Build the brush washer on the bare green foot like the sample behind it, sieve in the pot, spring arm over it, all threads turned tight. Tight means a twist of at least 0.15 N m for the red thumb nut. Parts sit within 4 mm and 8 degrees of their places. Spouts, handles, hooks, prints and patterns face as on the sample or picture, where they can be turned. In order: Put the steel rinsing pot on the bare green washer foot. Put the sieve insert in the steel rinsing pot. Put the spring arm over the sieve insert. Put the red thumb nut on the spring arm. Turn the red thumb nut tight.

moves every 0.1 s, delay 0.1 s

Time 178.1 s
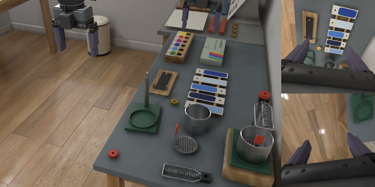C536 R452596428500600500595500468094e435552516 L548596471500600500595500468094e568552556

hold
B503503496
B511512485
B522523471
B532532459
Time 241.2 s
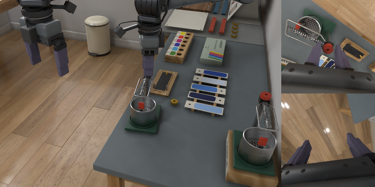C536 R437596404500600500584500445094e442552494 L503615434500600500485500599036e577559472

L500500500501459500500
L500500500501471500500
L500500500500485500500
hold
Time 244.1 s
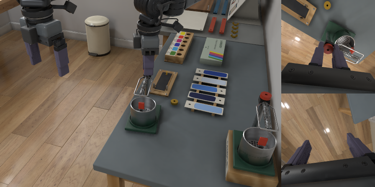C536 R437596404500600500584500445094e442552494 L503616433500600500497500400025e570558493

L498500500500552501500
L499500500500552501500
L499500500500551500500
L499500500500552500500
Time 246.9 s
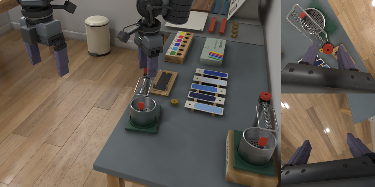C536 R437596404500600500584500445094e442552494 L503616433500600500458500591050e548559499

R500484500e500484500 L500484500e501484500
R500478499e500479500 L500478500e497479502
R500500500e500497500 L500500500e504498497
Re500510500 Le502510499
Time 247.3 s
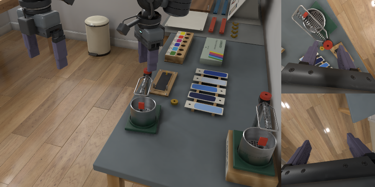C536 R437590404500600500584500445094e442545494 L502610433500600500458500591050e548553500

hold
hold
hold
L500500500500498500500
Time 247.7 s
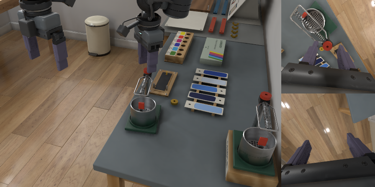C536 R437591404500600500584500445094e442548494 L502612434500600500458500591050e548555500

L497498504500490500500
L493495509500481500500
L488491516500472500500
L484489522500465500500
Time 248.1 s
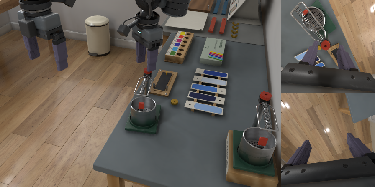C536 R437592404500600500584500445094e442548494 L501610435500600500444500583050e550555500

L481488524500463500500
L482488524500464500500
L485491519500471500500
L490494513500479500500
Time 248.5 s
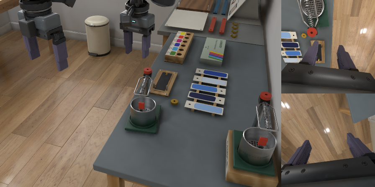C536 R437592404500600500584500445094e442548494 L493605446500600500409500542050e556554501

L495497506500489500500
hold
hold
hold
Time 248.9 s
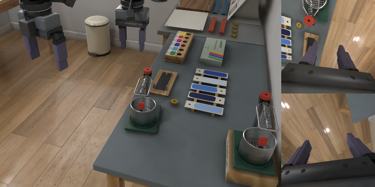C536 R437592404500600500584500445094e442548494 L491604449500600500403500524050e558554500

L500500501
hold
L500500500
hold
hold
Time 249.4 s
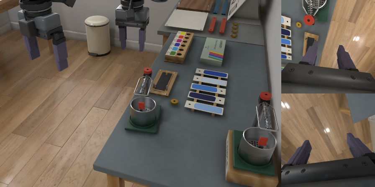C536 R437592404500600500584500445094e442548494 L491604449500600500403500524050e558554501

hold
hold
hold
hold
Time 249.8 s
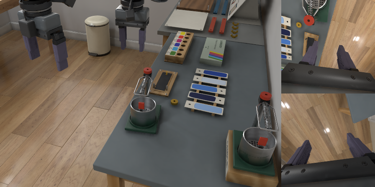C536 R437592404500600500584500445094e442548494 L491604449500600500403500524050e558554500

hold
hold
hold
hold
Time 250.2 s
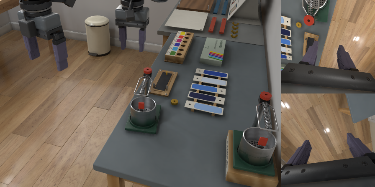C536 R437592404500600500584500445094e442548494 L491604449500600500403500524050e558554500

done
